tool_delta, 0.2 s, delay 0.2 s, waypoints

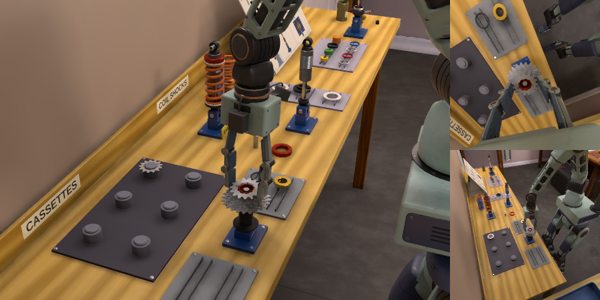R 39 671 969, -4 100 -6, 83 0 -56, 62. Base. Camera 806, 0 53 85, 100 0 0

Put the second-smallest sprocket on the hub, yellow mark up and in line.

R501502504501501500495 B500500500
